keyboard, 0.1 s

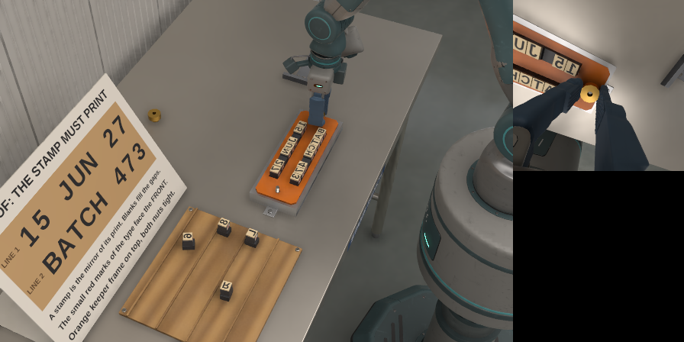R 142 1079 1114, -1 100 0, 27 0 96, 27. Base. Camera 1129, 0 76 66, 100 0 0

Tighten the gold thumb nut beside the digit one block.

> z15
